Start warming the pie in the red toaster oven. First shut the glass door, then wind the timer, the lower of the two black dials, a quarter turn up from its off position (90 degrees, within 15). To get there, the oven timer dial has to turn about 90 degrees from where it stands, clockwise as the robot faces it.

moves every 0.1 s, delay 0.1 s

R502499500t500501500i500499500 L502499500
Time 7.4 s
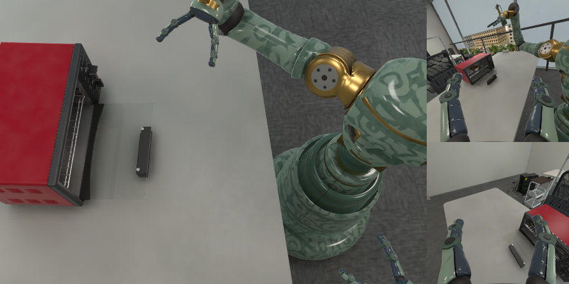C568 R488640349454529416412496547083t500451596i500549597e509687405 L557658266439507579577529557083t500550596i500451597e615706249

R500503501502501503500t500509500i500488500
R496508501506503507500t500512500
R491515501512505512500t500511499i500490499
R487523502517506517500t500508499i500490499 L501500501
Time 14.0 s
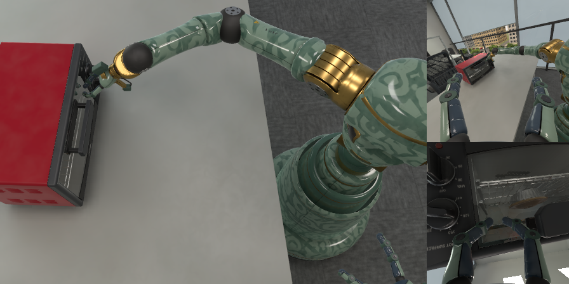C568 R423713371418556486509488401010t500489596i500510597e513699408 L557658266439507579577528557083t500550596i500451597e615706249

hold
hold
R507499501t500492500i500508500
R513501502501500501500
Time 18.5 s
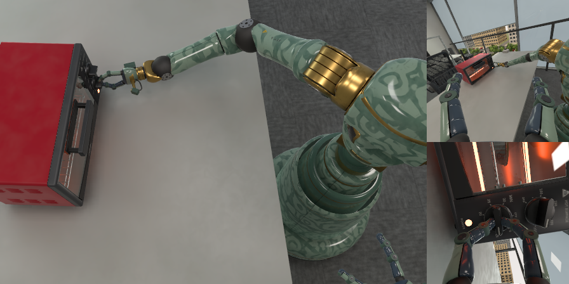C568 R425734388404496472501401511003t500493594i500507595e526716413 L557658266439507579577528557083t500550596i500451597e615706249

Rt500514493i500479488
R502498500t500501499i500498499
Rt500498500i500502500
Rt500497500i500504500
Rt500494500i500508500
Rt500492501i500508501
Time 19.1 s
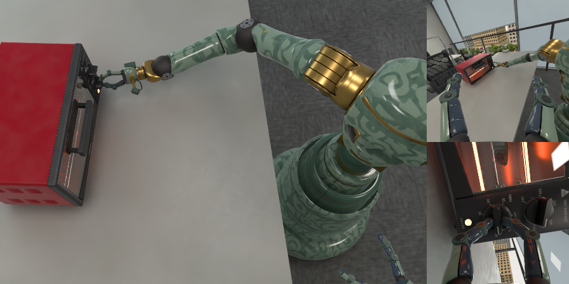C568 R426734389404496472501401511009t500489595i500509595e526716413 L557658266439507579577528557083t500550596i500451597e615706249

R501499500t500494501
Rt500497501i500504501
R502499500
hold
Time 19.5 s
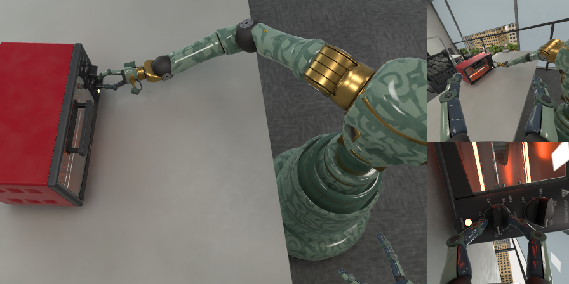C568 R425734388404496472501401511024t500482596i500517597e526716413 L557658266439507579577528557083t500550596i500451597e615706249

R504499500
R508499500
R517498500t500490500i500510500
R530497501500500502500
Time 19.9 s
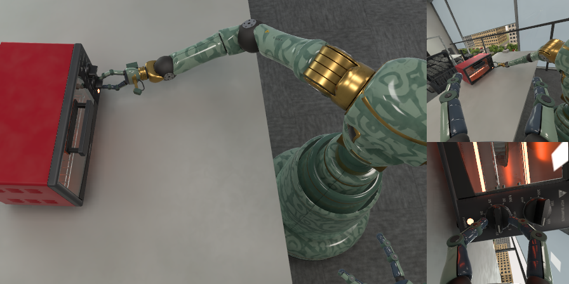C568 R428734388404496472501401511025t500482596i500518597e528717414 L557658266439507579577528557083t500550596i500451597e615706249

R537494505500500506500
R538490510500500508500
R533489512500500508500
R524490511500500507500
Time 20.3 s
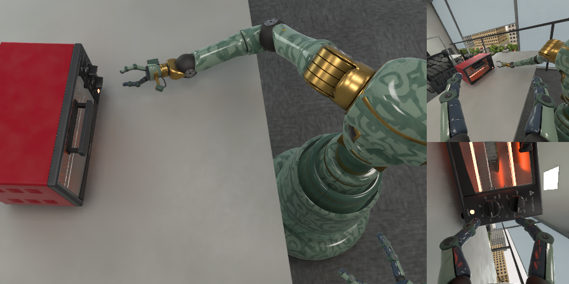C568 R443731391405488472509401511044t500472596i500527597e542723419 L557658266439507579577528557083t500550596i500451597e615706249

R515493507500500504500
hold
R502498501500500501500
hold
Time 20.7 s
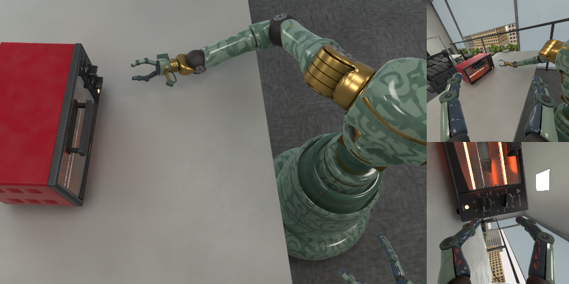C568 R448729394405483472514402511044t500472596i500527597e549722422 L557658266439507579577528557083t500550596i500451597e615706249

hold
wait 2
R500500500
hold
hold
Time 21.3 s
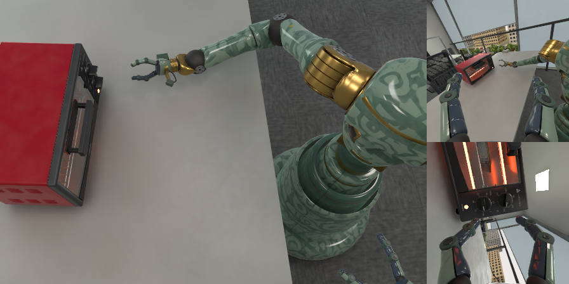C568 R448729394405483472514402511044t500472596i500527597e548722422 L557658266439507579577528557083t500550596i500451597e615706249

hold
hold
hold
hold
